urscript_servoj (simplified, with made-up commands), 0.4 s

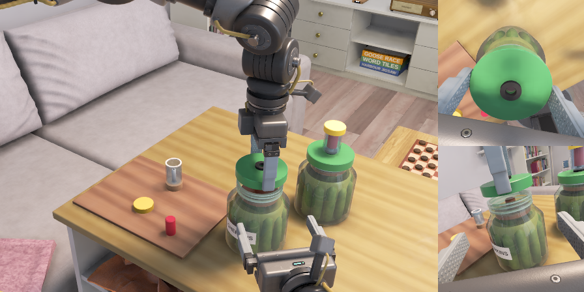R joints 52 29 -98 82 23 16 -120, 585 -5 878, 42 91 0, 91 -42 0, 110. L joints 99 1 -121 60 -67 23 124, 633 95 925, 0 0 -100, -46 -89 0, 92. Torso joints 744. Camera 132 -455 1429, 50 68 -53, 81 -58 2
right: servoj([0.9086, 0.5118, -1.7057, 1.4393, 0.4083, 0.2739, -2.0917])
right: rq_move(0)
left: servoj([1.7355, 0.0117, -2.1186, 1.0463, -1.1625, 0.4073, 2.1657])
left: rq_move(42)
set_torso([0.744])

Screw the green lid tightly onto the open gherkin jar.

right: servoj([0.9103, 0.4532, -1.6959, 1.3808, 0.3976, 0.2712, -2.0847])
right: rq_move(32)
left: servoj([1.7167, 0.0152, -2.1201, 1.0443, -1.1515, 0.3938, 2.1641])
left: rq_move(65)
